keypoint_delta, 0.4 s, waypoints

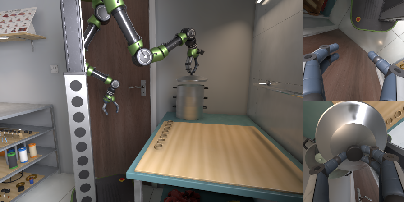R 273 3 1151, -6 100 -5, -77 -8 -64, 27, tips 0 -21 144, 12 23 146, -12 22 146. L -332 332 1354, 14 99 5, -93 15 -33, 64, tips 0 41 145, 12 -40 146, -12 -40 146. Base. Camera 1163, 0 18 98, 100 1 0

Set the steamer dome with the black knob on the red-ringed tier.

R519500628486498495519501503t500523492i500479492m500480493 L500500500495501499503500502t500500500i500500500m500500500 B500500500
